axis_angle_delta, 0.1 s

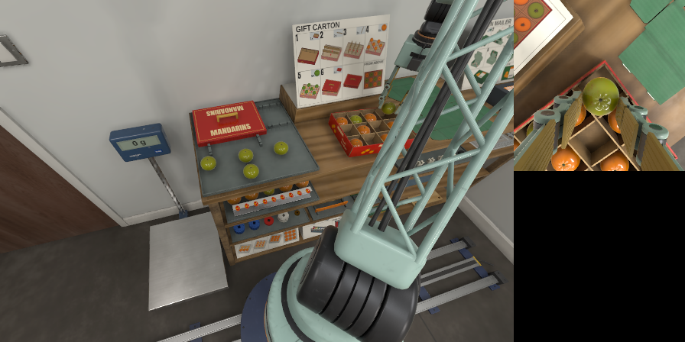R 416 -699 99, 0 0 -100, -91 -41 0, 51. Camera 44 171 640, 53 -32 -79, -52 -86 0

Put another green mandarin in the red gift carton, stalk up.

position: 0.0 0.0 -2.0; rotation: -0.81 -0.58 -0.07 0.2; gripper: 4.8
